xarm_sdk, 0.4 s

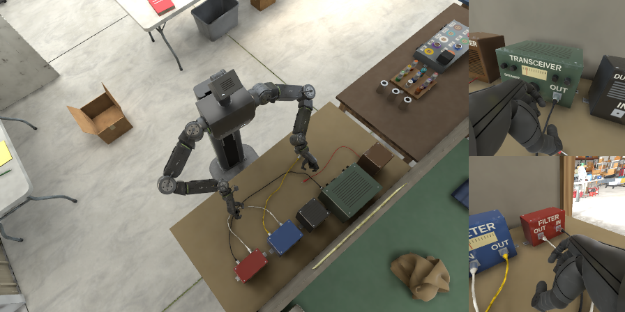R 503 -199 112, 50 50 -71, 71 -71 0, 20, tips 13 17 91, 14 62 91, 5 36 63, -8 34 55, -18 33 50. L 504 252 111, 50 -50 -70, -70 -71 0, 20, tips 14 -17 90, 14 -62 92, 5 -36 63, -9 -34 55, -18 -33 50. Base. Camera 871 -285 1674, -40 13 -91, 51 85 -10
right.set_servo_cartesian([502.5, -199.2, 111.7, -179.8, -45.0, 44.9])
right.set_gripper_position(210)
right.move_thumb(13.3, 16.6, 90.7)
right.move_index(13.9, 61.9, 91.3)
right.move_middle(5.2, 36.3, 62.5)
right.move_ring(-8.2, 34.0, 55.3)
right.move_little(-17.6, 32.6, 50.1)
left.set_servo_cartesian([503.5, 252.3, 111.2, -179.8, -45.2, -44.9])
left.set_gripper_position(207)
left.move_thumb(13.6, -17.0, 90.2)
left.move_index(13.6, -62.2, 91.7)
left.move_middle(5.1, -36.3, 62.7)
left.move_ring(-8.5, -33.6, 55.4)
left.move_little(-18.0, -32.9, 50.0)
base.move(0.0, 0.0, 0.0)

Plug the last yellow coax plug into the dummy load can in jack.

right.set_servo_cartesian([502.3, -199.6, 111.7, -179.8, -45.1, 44.9])
right.set_gripper_position(216)
right.move_thumb(13.2, 16.3, 90.4)
right.move_index(13.8, 62.4, 91.1)
right.move_middle(5.3, 36.4, 62.2)
right.move_little(-17.8, 33.1, 49.7)
left.set_servo_cartesian([503.3, 251.9, 111.4, -179.8, -45.1, -45.0])
left.set_gripper_position(211)
left.move_thumb(13.5, -16.7, 89.8)
left.move_index(13.6, -63.1, 90.9)
left.move_middle(5.1, -36.7, 62.4)
left.move_ring(-8.6, -33.7, 55.8)
left.move_little(-17.4, -33.4, 49.9)
base.move(-9.9, 111.8, 2.9)
